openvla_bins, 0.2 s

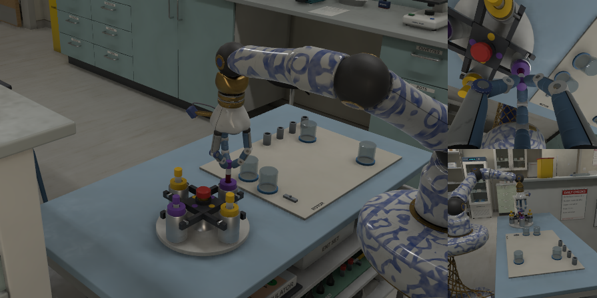R 11 29 1341, -3 88 48, 70 -32 64, 9, tips 0 -13 145, 9 6 146, -12 7 146. Base. Camera 764, 3 -90 -44

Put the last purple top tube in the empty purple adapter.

128 140 134 128 128 128 67 128 128 128 128 128 128 128 128 128 128 128 128
